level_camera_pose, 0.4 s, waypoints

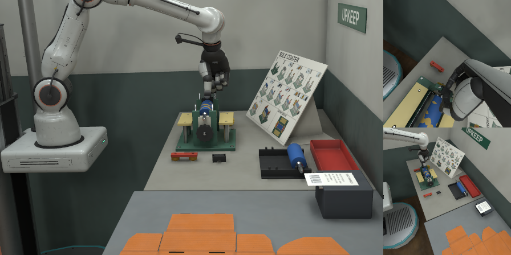R 43 403 1710, -3 95 -32, 9 32 94, 5, tips 25 47 155, 26 85 157, 9 62 93, -14 58 83, -31 59 75. Base. Camera 532, -1 28 96, 100 5 0
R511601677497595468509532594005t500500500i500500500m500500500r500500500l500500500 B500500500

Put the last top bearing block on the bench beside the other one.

R511599678499598481510519598000t501507497i501493497m500502497r499502497l500501498
